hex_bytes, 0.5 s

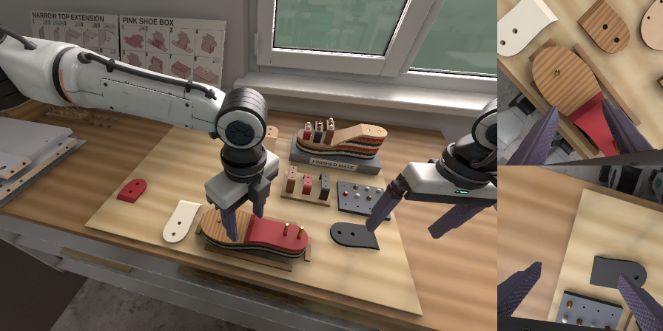R 327 402 222, 0 100 0, -99 0 11, 119. L -7 403 235, 0 100 0, 71 -1 71, 67. Base. Camera 480, 0 70 71, 100 0 0

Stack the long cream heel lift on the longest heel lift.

800800800800800800120A6963981C8057F8C9C739800800800
